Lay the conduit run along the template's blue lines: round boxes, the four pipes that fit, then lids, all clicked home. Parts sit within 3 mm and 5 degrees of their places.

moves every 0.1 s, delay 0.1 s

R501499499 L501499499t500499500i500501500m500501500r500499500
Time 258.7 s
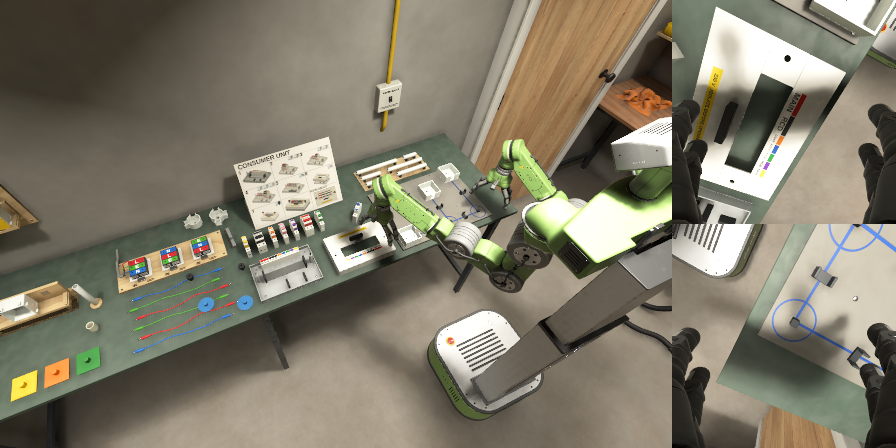C553 R658791508498600500418499557126t518426647i518574647m482574647r482426647e707757455 L537792464500600501574501433126t518574647i518426647m482426647r482574647e599746420

R500497504500497500500 L506498502t500494500i500506500m500506500r500494500
R497494510499491501500 L515497506501499500500t500488500i500512500m500512500r500488500e506504501
R494492520499482501500 L527495512502498499500t500488500i500512500m500512500r500488500e512508501
R490491530498474501500 L539493518503497497500t500491500i500511500m500511500r500489500e516510501
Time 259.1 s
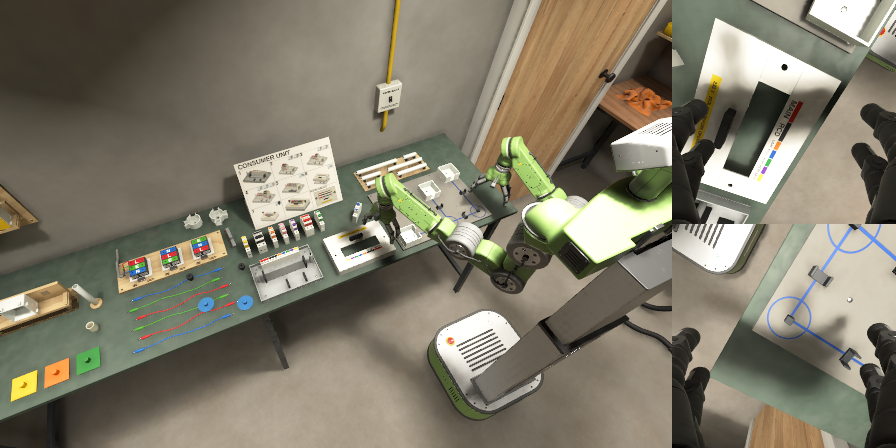C553 R656790511498600498413499549126t518426647i518574647m482574647r482426647e706756457 L541791466500600502575501434115t518565647i518435647m482435647r482565647e601746420

R488492536498470501500t500506500i500494500m500494500r500506500 L546492522503496496500t500494500i500511500m500511500r500489500e518508501
R487493537498468501500t500512500i500489500m500489500r500511500 L547493523504495496500t500495500i500511500m500511500r500489500e518508500
R486494537498467501500i500489500m500489500r500511500e480475534 L548492522505494495500t500495500i500511500m500511500r500489500e517509499
R486494537498467501500t500509499i500489499m500489499r500511499e480474534 L548492521506494494500t500494500i500511500m500511500r500489500e516510499
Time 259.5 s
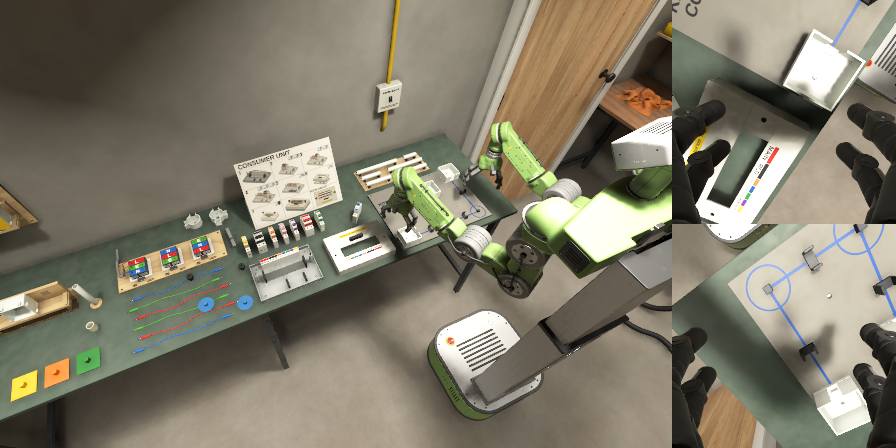C553 R650787526499600493400500506115t518435647i518566647m482566647r482434647e698747469 L560788476504600508579502439093t518557647i518448647m482448647r482552647e609750419

R487495536499468501500t500506500i500489500m500489500r500511500 L548492521507493494500t500493500i500504500m500504500r500496500e515509497
R487495535499468500500t500506500i500489500m500489500r500511500 L548492521508492494500t500492500i500504500m500504500r500496500
R489495533498467500500t500506500i500488500m500488500r500512500 L549492521509491493500t500491500i500503500m500503500r500497500
R492495530498467499500t500506500i500489500m500489500r500511500 L549492521510490493500t500496500i500512499m500512499r500488499
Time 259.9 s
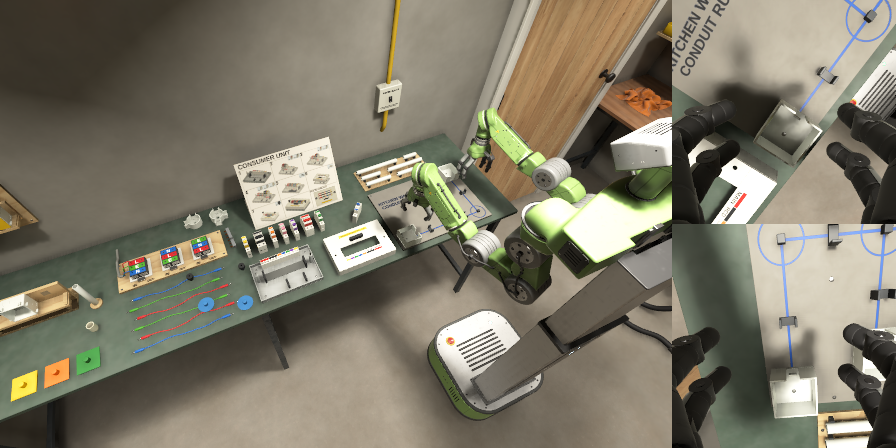C553 R644785541504599490409499459094t518443647i518553647m482553647r482447647e689735484 L580785485510598520585502448078t518548647i518455647m482455647r482545647e617754417

R495496526498468498500t500507500i500496500m500496500r500504500 L549492520511490493500t500478497i500538491m500538491r500462491
R497495521498468498500t500508500i500495500m500495500r500505500 L548492519512489493500t500499500i500499500m500499500r500501500
R501495517498468497500t500509500 L549493519514488493500t500501500i500490501m500490501r500510501
R504496513498468496500t500503500i500489499m500489499r500511499 L549493519515487493500
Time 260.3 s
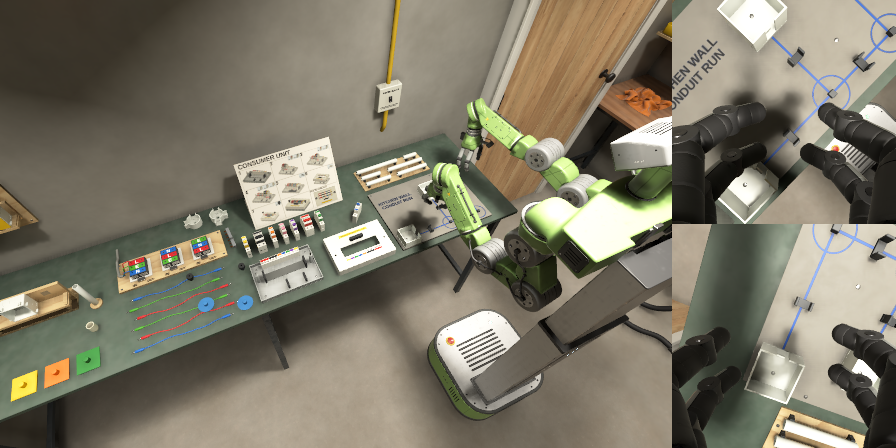C553 R642784552513599488438499422077t518452647i518545647m482545647r482455647e681723496 L600782495514592537593501463047t518536646i518473645m482473645r482527645e625758412

R508496508498468495500t500522497i500463491m500463491r500537491e494491506 L547493518515487494500e512538491
R511496504499468494500t500501500i500501500m500501500r500499500 L543494516515487495500
R514497500499468493500t500499500 L534495513512490496500
R518497496500469493500 L523497508509493498500
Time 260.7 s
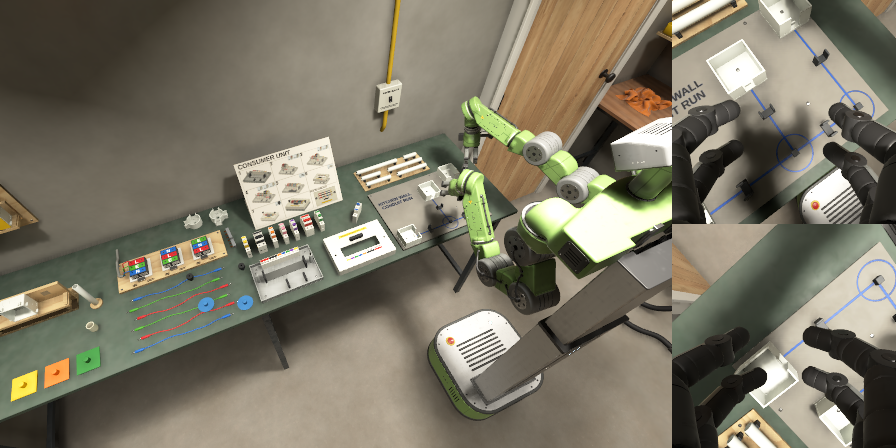C553 R646782556525597494481499402048t518464646i518527645m482527645r482473645e677718498 L619779504511581558598500481069t518542647i518457647m482457647r482543647e631770406

R522496490500469492500 L512498503
R525496486501469491500 L505498500502499499500
R528497482502469491500
R531498478503469490500
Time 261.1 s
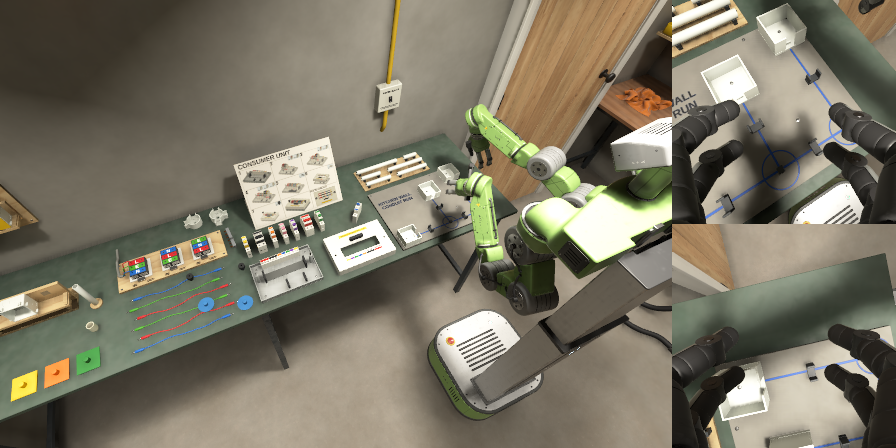C553 R656781553535593510527500404070t518457647i518543647m482543647r482457647e682726488 L624778506509577563599500486069t518542647i518457647m482457647r482543647e633772403

R533498477504470490500
R533498477505471491500
R533499477506472492500
R532499477506472492500
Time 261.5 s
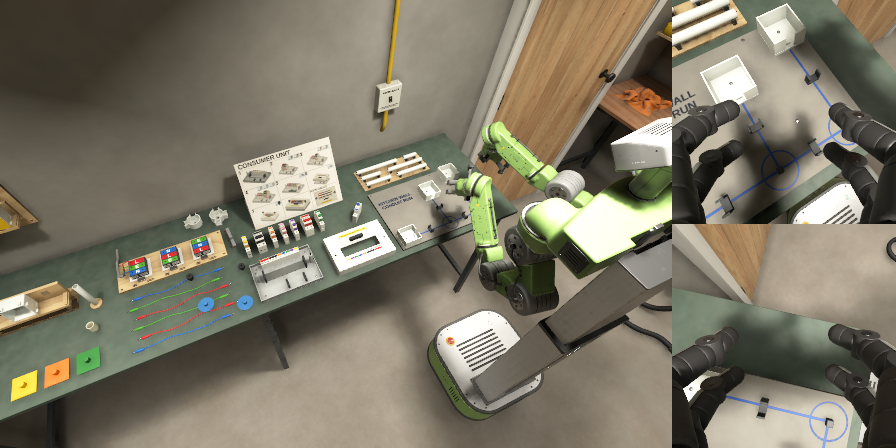C553 R669779544537587533566501425070t518457647i518543647m482543647r482457647e695736469 L624778506510577563599499486069t518542647i518457647m482457647r482543647e633772403

R533501477507472493500
R532502478507474494500
R529503481507477495500
R520504486505484497500
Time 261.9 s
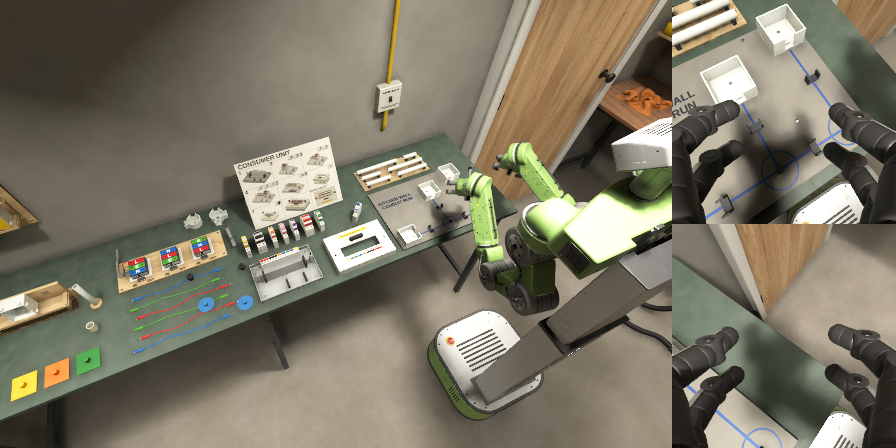C553 R682779536526579555590500457070t518457647i518543647m482543647r482457647e711757450 L624778506510577563599499486069t518542647i518457647m482457647r482543647e633772403

R511505492503491498500
R504503497
Re495526506
Re493525508
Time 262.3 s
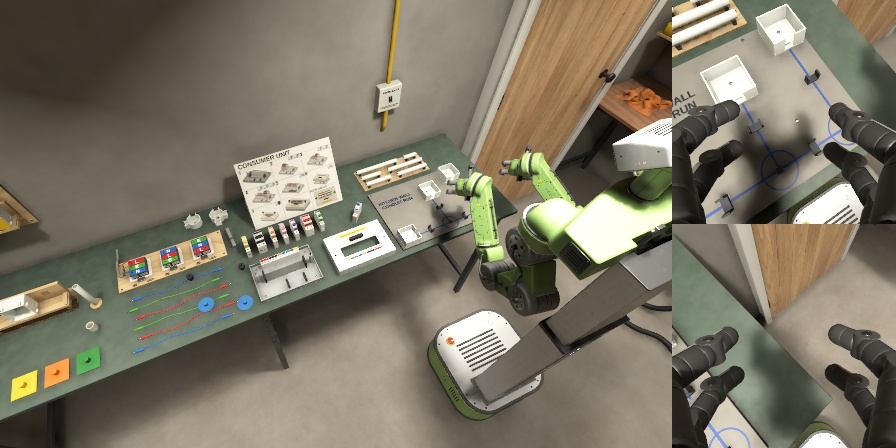C553 R686781533520576561595500469070t518457647i518543647m482543647r482457647e720762441 L624778506509577563599500486069t518542647i518457647m482457647r482543647e633772403

R501500499
hold
L501499498
R501499498 L501499498
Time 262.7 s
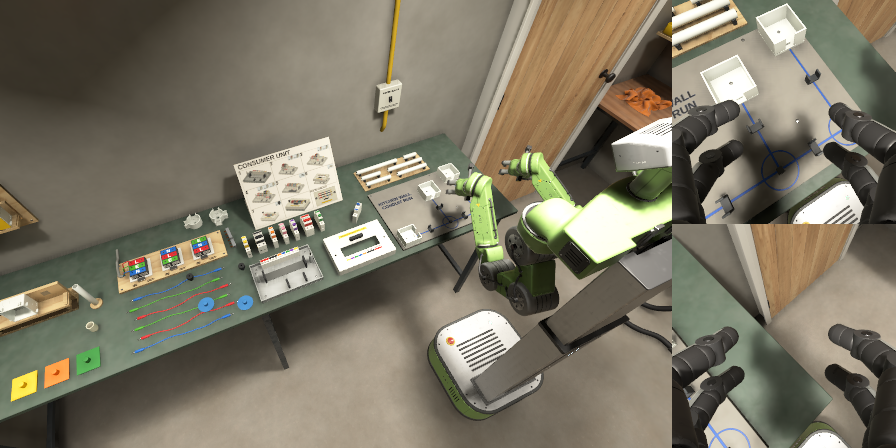C553 R687781533521576561595500468070t518457647i518543647m482543647r482457647e720761441 L624778506509577563599500486069t518542647i518457647m482457647r482543647e633772403

R501499498 L501499498
hold
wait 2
B500502500
B501505500
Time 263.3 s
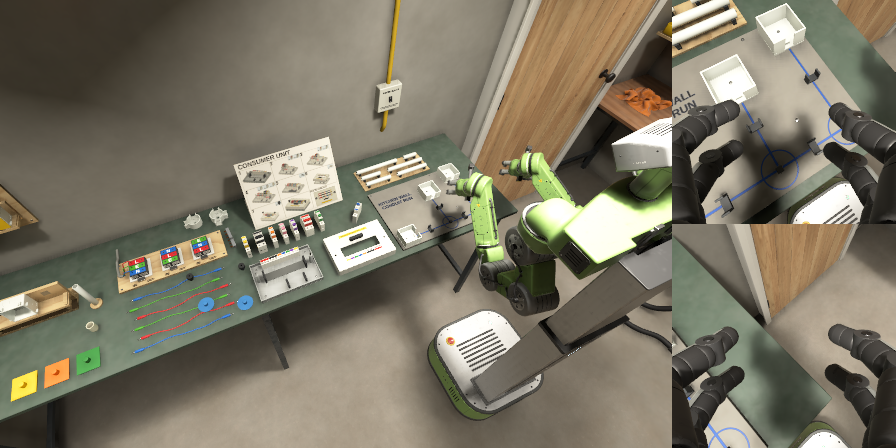C553 R687781533521577561595499468070t518457647i518543647m482543647r482457647e720761440 L624778505509577563599500486069t518542647i518457647m482457647r482543647e633772403

B501509500
B501513500
L498499498 B502517500
B502520500
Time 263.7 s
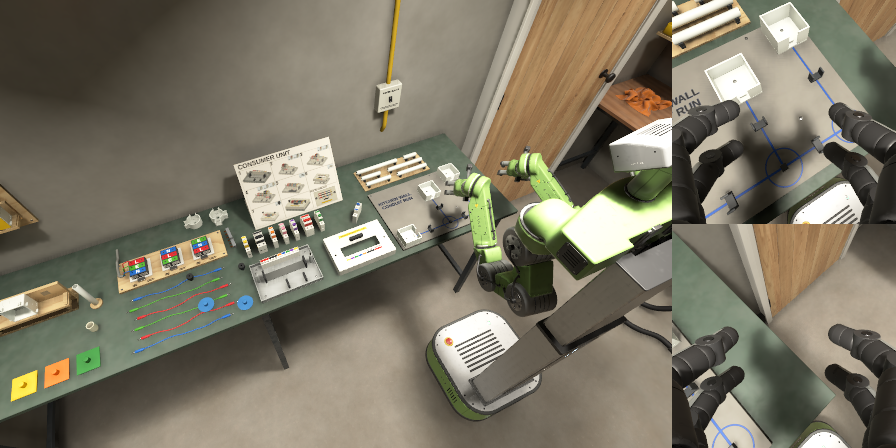C553 R684781532521577561595500468070t518457647i518543647m482543647r482457647e717761439 L621778504509577563599500486069t518542647i518457647m482457647r482543647e630772402

R499499498 B502523500
B503526500
B504529500
B504533500
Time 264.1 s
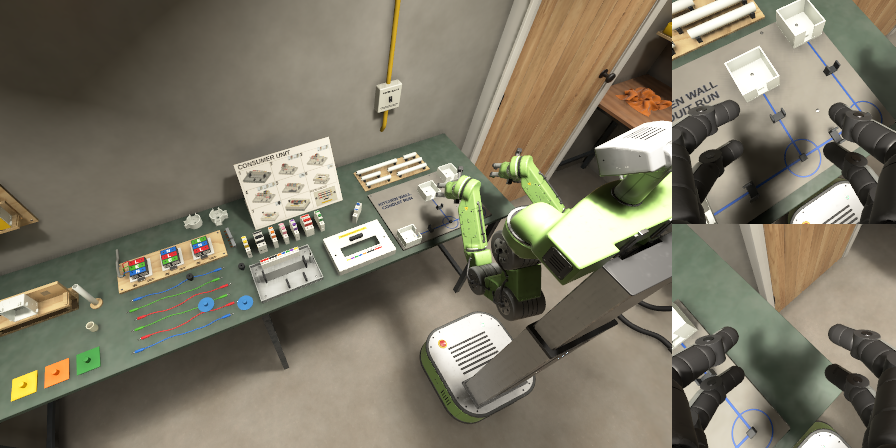C553 R674781529521577561595500468070t518457647i518543647m482543647r482457647e708761436 L611778501509577563599500486069t518542647i518457647m482457647r482543647e620772399

B503536500
B504539500
B504542500
B505546500
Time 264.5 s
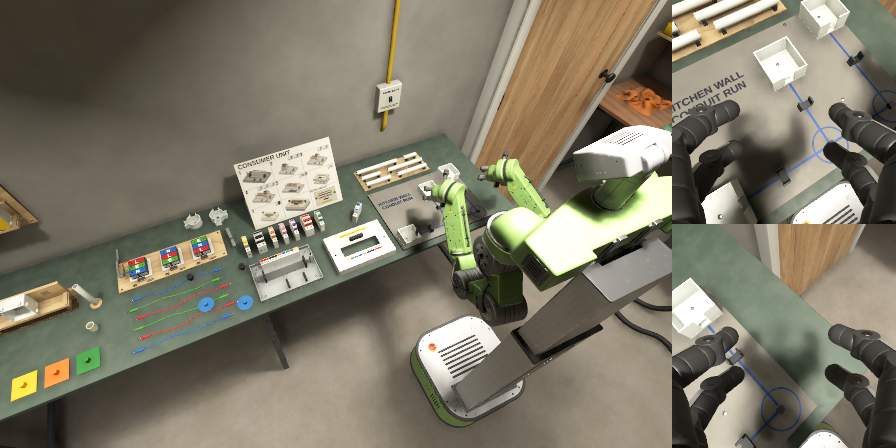C553 R660781524521577561595500468070t518457647i518543647m482543647r482457647e693761432 L597778497509577563599500486069t518542647i518457647m482457647r482543647e606772394

B505548500
B506550500
B506553500
B506556500
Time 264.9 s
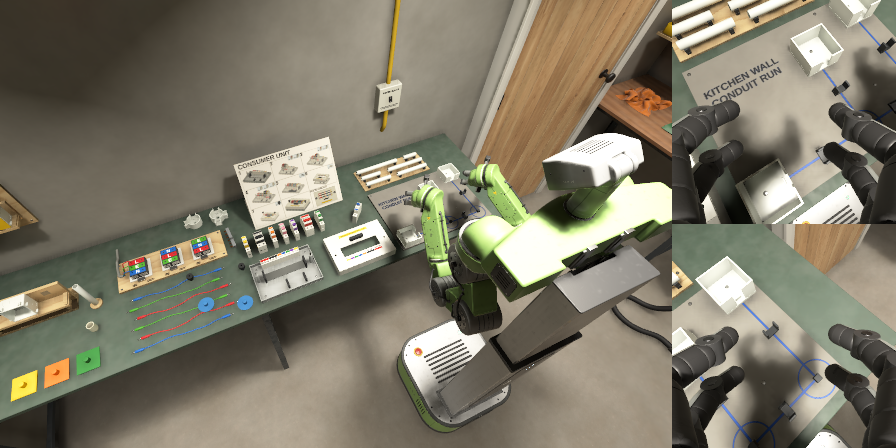C553 R640781518521577561595500468070t518457647i518543647m482543647r482457647e674761425 L577778490509577563599500486069t518542647i518457647m482457647r482543647e586772388

B506558500
B506560500
B506561500
B507563500
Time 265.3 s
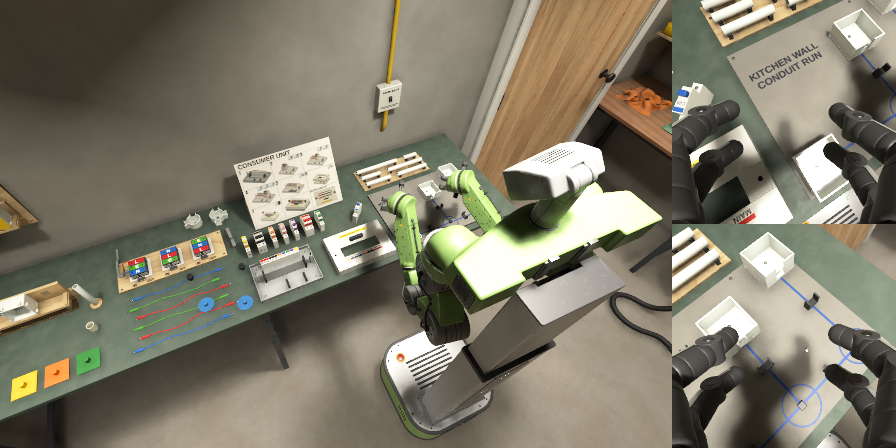C553 R616781510521577561595500468070t518457647i518543647m482543647r482457647e650761418 L553778483509577563599500486069t518542647i518457647m482457647r482543647e562772380

B507565500
B507567500
B507568500
B508569500
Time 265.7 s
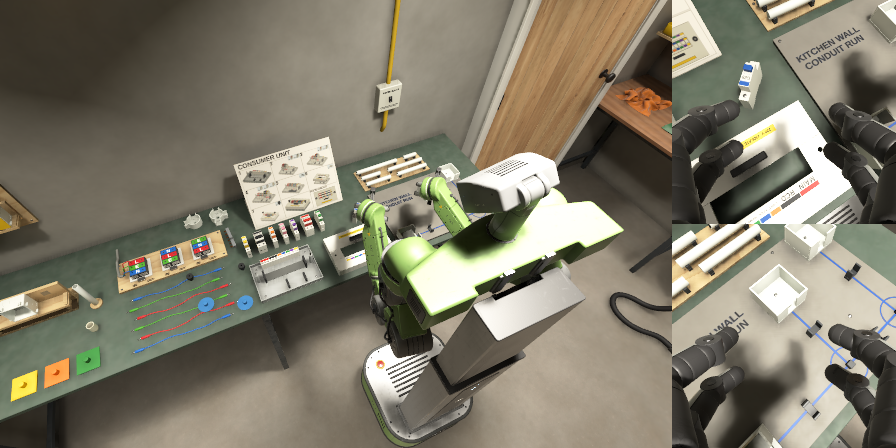C553 R590781502521577561595500468070t518457647i518543647m482543647r482457647e623761409 L527778474509577563599500486069t518542647i518457647m482457647r482543647e536772372

B508570500
B507571501
B507572501
B508572500
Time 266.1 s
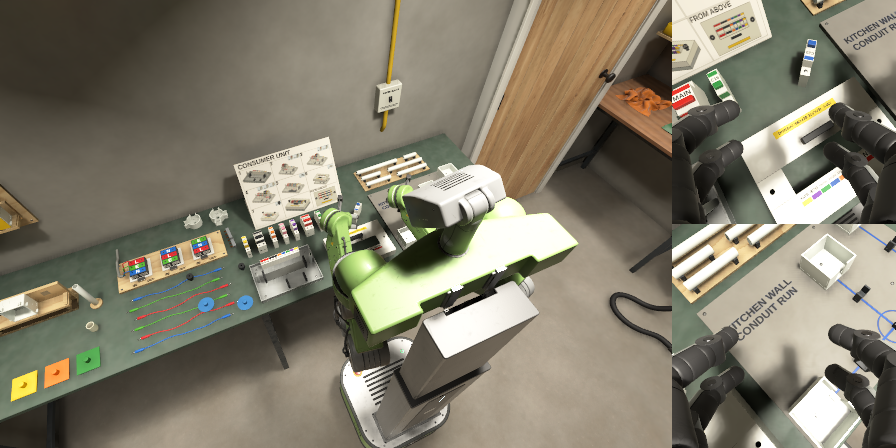C553 R560781493521577561595499468070t518457647i518543647m482543647r482457647e594761400 L497778465509577563599500486069t518542647i518457647m482457647r482543647e507772363

B508572499
B508572500
B508573500
B508572500
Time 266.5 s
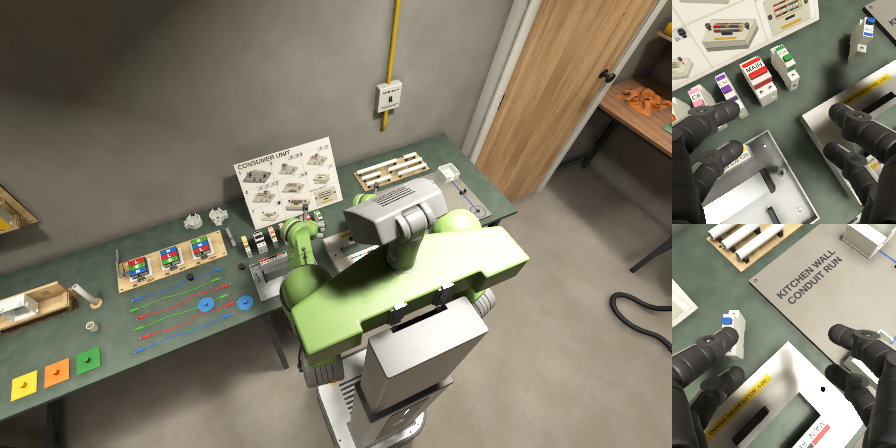C553 R530781483521577561595499468070t518457647i518543647m482543647r482457647e564761391 L467778455509577563599500486069t518542647i518457647m482457647r482543647e477772353

B507572500
B507571501
B508571500
B508569500
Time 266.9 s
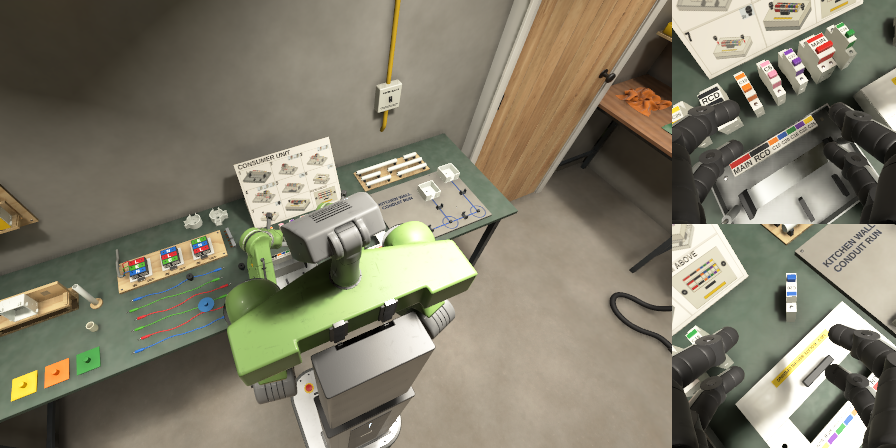C553 R500781473521577561595499468070t518457647i518543647m482543647r482457647e534761381 L438778446509577563599500486069t518542647i518457647m482457647r482543647e447772343

B507569500
B507567500
B507566500
B507564500
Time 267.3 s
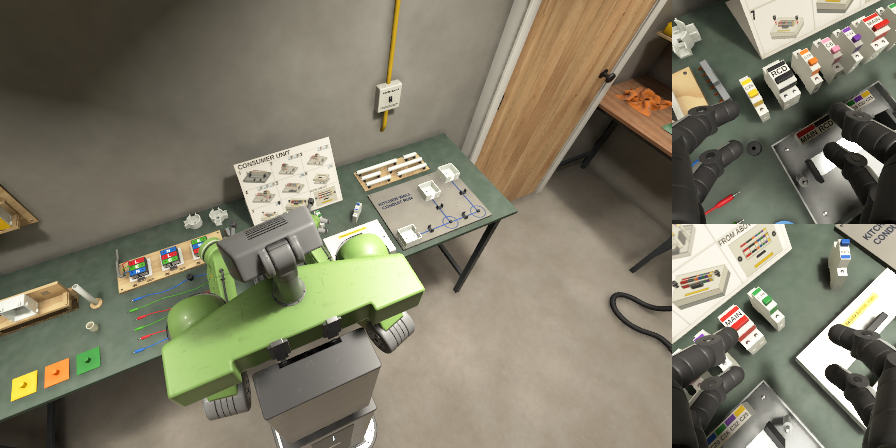C553 R472781464521577561595499468070t518457647i518543647m482543647r482457647e506761372 L409778437509577563599499486069t518542647i518457647m482457647r482543647e418772334

B506562500
B506560500
B506558500
B507556500
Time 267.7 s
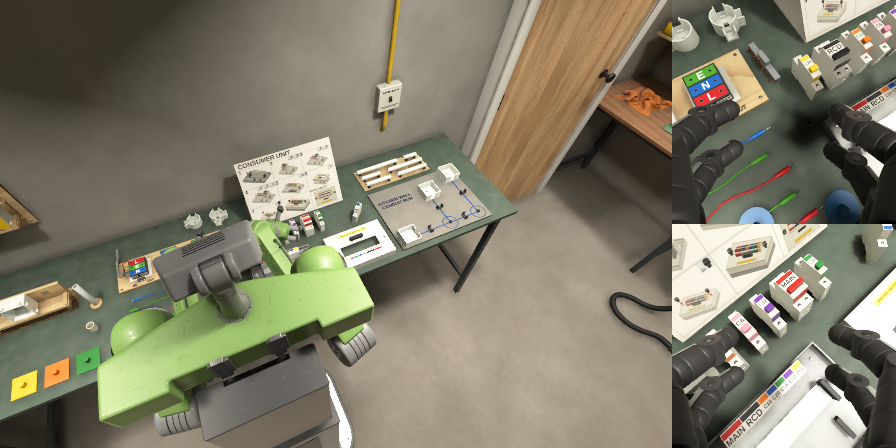C553 R446781456521576561595499468070t518457647i518543647m482543647r482457647e480761363 L383778428509577563599499486069t518542647i518457647m482457647r482543647e393772326

B506554500
B506552500
B505549500
B505546500
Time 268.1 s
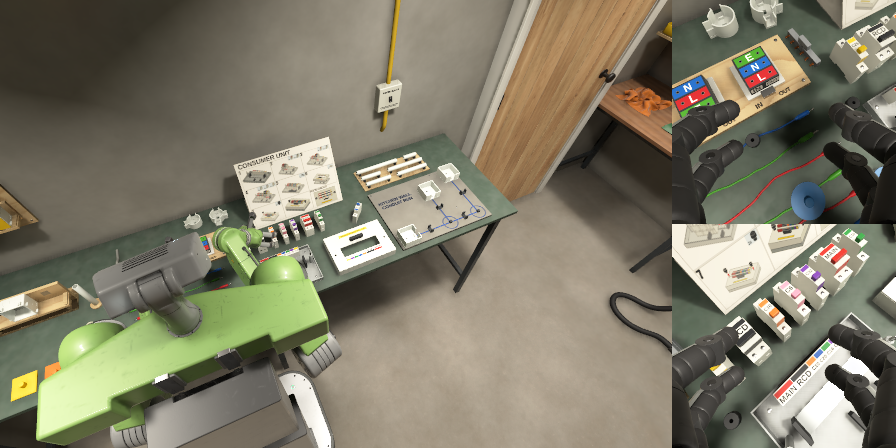C553 R423781449521577561595499468070t518457647i518543647m482543647r482457647e457761356 L360778421509577563599499486069t518542647i518457647m482457647r482543647e370772319

B504543500
B504540500
B504537500
B504534500
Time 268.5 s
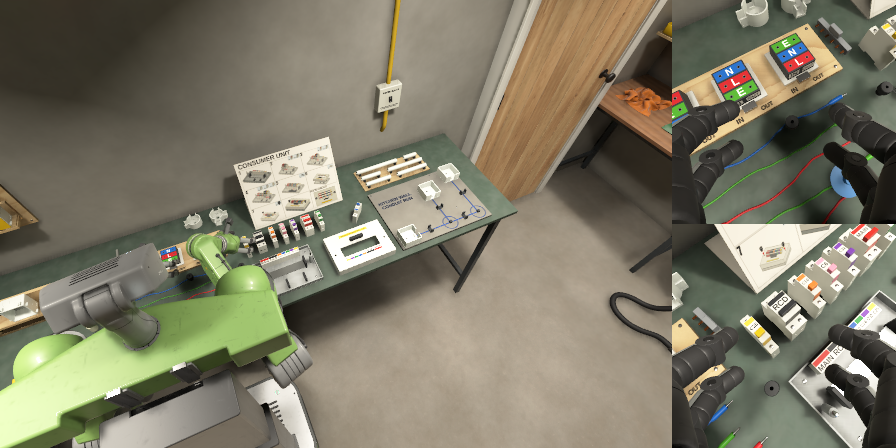C553 R405781443521576561595499468070t518457647i518543647m482543647r482457647e439761350 L342778415509577563599499486069t518542647i518457647m482457647r482543647e352772313

B503530500
B503527500
B503524500
B502521500
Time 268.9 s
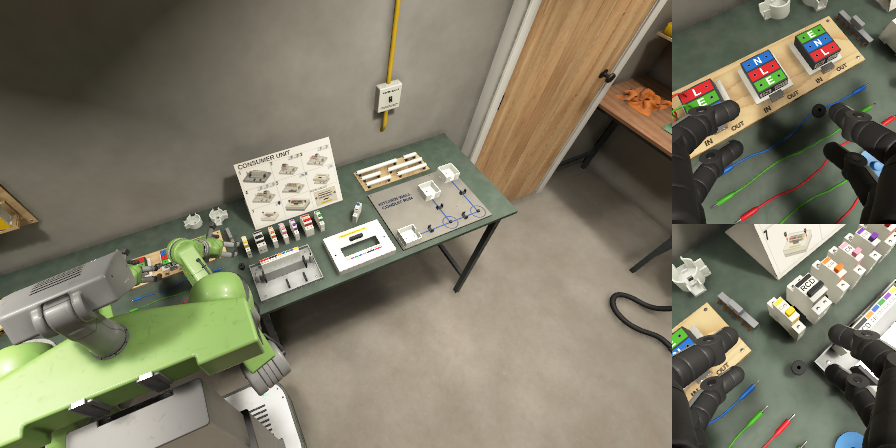C553 R392781439521576561595499468070t518457647i518543647m482543647r482457647e427761346 L329778411509577563599499486069t518542647i518457647m482457647r482543647e339772309

B501517500
B501514500
B502510500
B501507500
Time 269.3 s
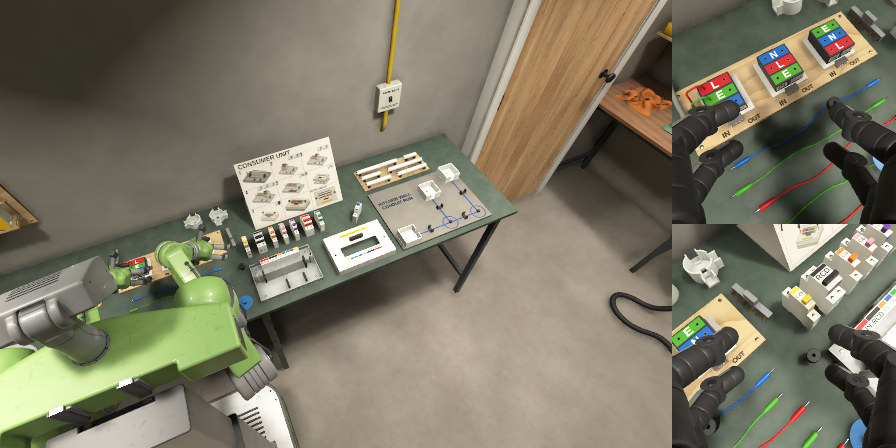C553 R385781436521576561595499468070t518457647i518543647m482543647r482457647e419761344 L322778408509577563599499486069t518542647i518457647m482457647r482543647e332772306

hold
B506501500
B517499500
B531500500
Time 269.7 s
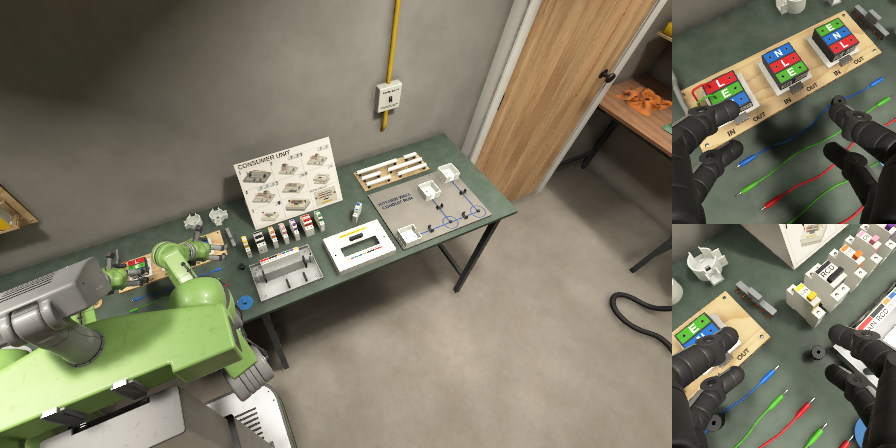C553 R383781436521576561595499468070t518457647i518543647m482543647r482457647e417761344 L320778408509577564599500486069t518542647i518457647m482457647r482543647e329772307

B541500501
B548500501
L497503504500500500500 B550500500
B547500500
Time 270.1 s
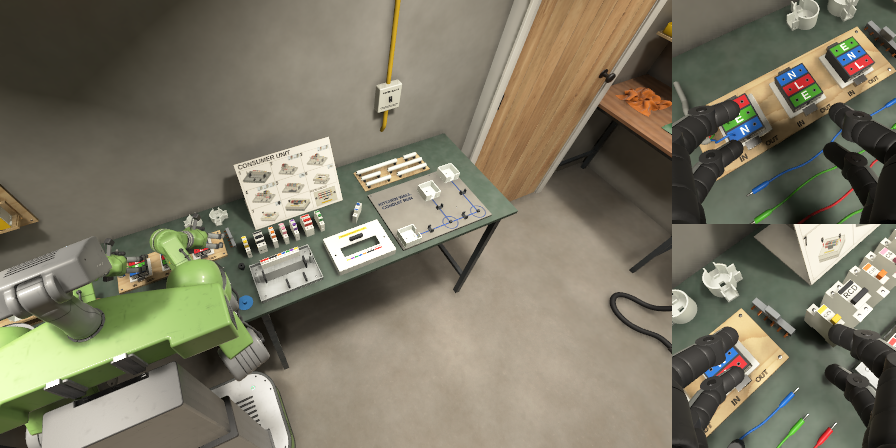C553 R377781451521576561595500469070t518457647i518543647m482543647r482457647e410762359 L314778423509577564599500486069t518542647i518457647m482457647r482543647e323772321

B538500500
B525500500
B511500500
hold
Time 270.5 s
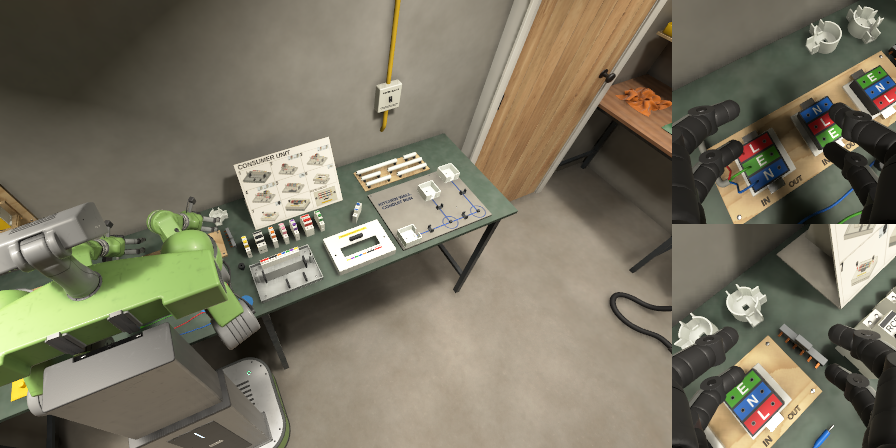C553 R369781468521577561595499468070t518457647i518543647m482543647r482457647e404761374 L306779440509577563599500486069t518542647i518457647m482457647r482543647e316773336

hold
hold
hold
hold
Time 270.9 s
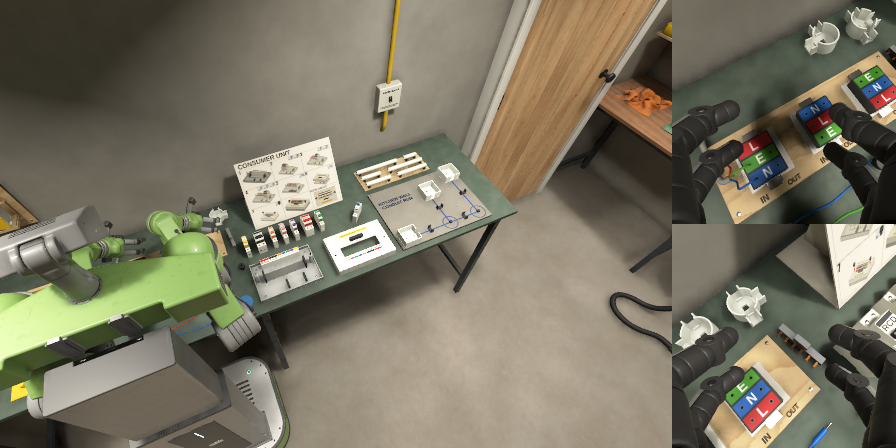C553 R370780466520576561595500469070t518457647i518543647m482543647r482457647e404761374 L307777438509576564599500486069t518542647i518457647m482457647r482543647e316773336

hold
hold
hold
hold
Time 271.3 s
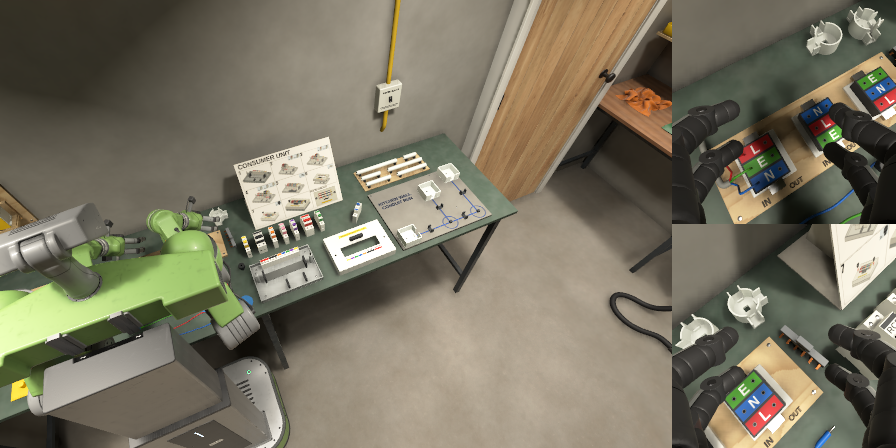C553 R369781468521577561595499469070t518457647i518543647m482543647r482457647e403761375 L306778440509577564599500486069t518542647i518457647m482457647r482543647e316773337

R499504508500501500500
R498511520501502500500
R496519533501504500500
R494525543501505500500
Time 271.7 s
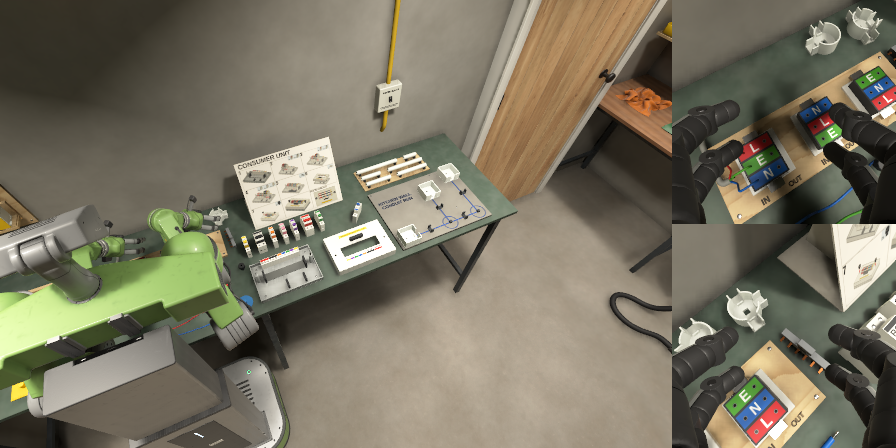C553 R369783471522576561594500467070t518457647i518543647m482543647r482457647e401762377 L307778439509576564599500486069t518542647i518457647m482457647r482543647e316773337

R494527548502505500500
R494527547502504500500
R495526542502504500500
R496525537502504500500
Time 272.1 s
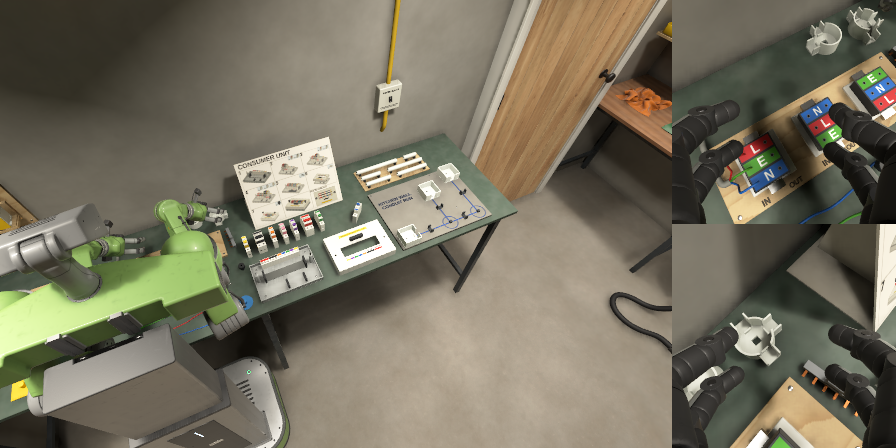C553 R366795491527575560592499460070t518457647i518543647m482543647r482457647e393765391 L307778439509577564599500486069t518542647i518457647m482457647r482543647e316773337

R497520525
R498514513502501501500
R499507503
R500502499
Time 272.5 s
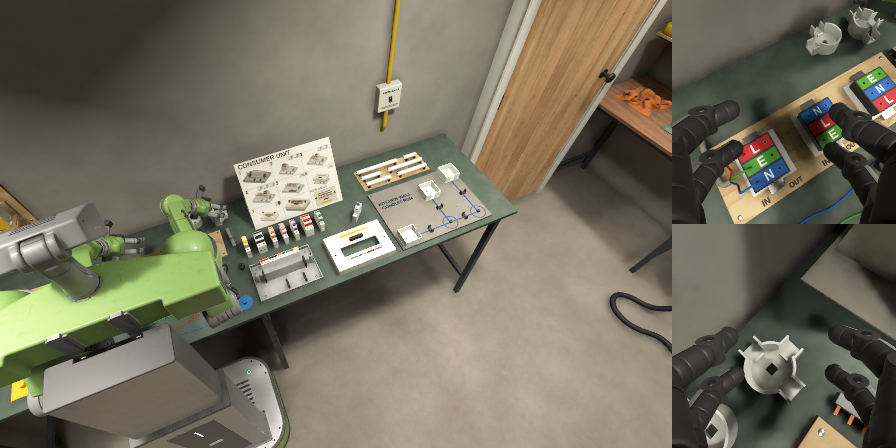C553 R365804503530574560590500456070t518457647i518543647m482543647r482457647e388765400 L307778439509577564599500486069t518542647i518457647m482457647r482543647e316773336

hold
Re498510503
Re498510503
Re498507503
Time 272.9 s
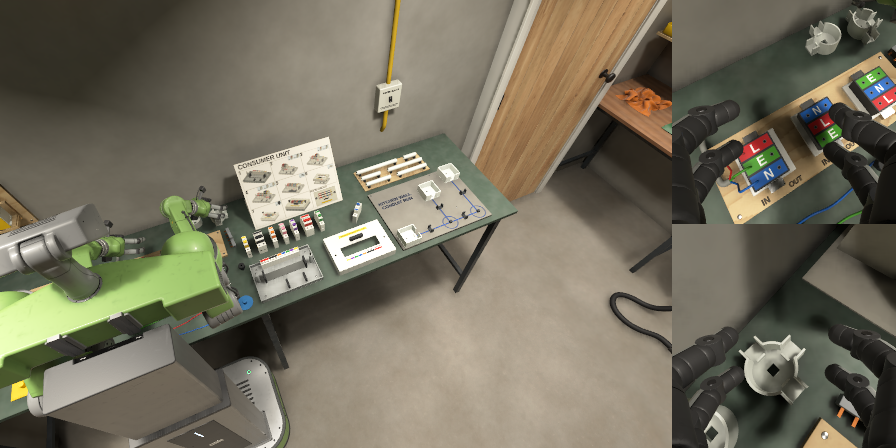C553 R365804502530574560590500456070t518457647i518543647m482543647r482457647e388767400 L307778439509576564599500486069t518542647i518457647m482457647r482543647e316773336

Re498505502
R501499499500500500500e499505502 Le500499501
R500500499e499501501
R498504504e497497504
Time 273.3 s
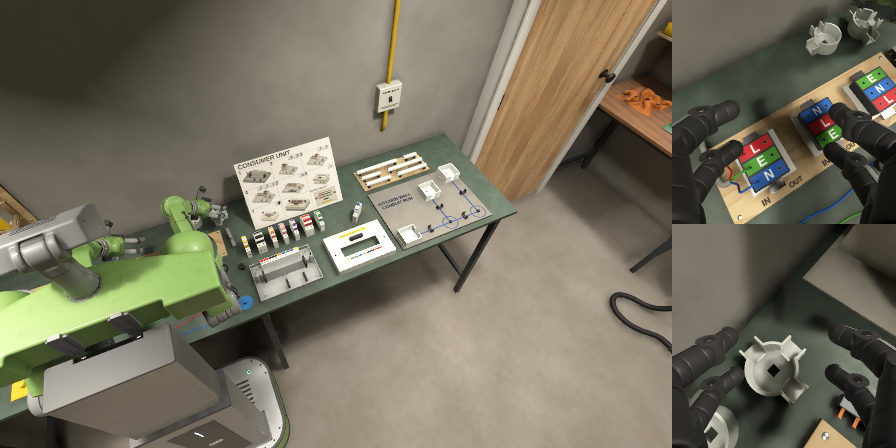C553 R365804503530574560590500456070t518457647i518543647m482543647r482457647e388768400 L307778439509576564599500486069t518542647i518457647m482457647r482543647e316772336

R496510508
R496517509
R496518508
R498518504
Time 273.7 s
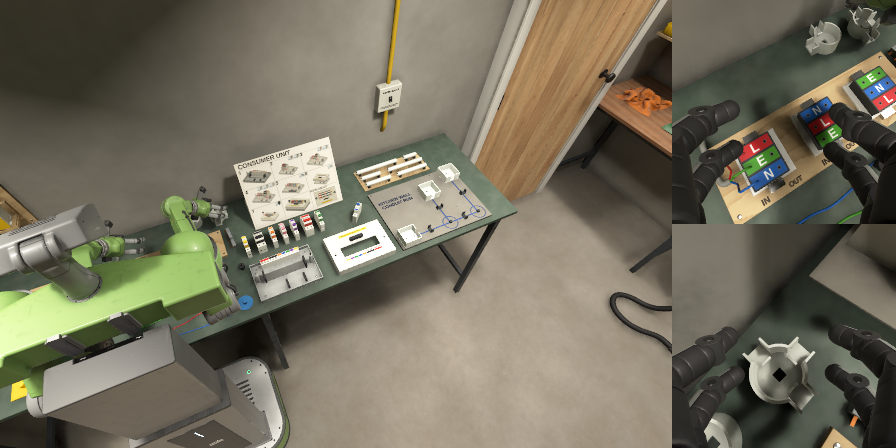C553 R364809506530574560590500455070t518457647i518543647m482543647r482457647e386768403 L307778439509576564599500486069t518542647i518457647m482457647r482543647e316772336

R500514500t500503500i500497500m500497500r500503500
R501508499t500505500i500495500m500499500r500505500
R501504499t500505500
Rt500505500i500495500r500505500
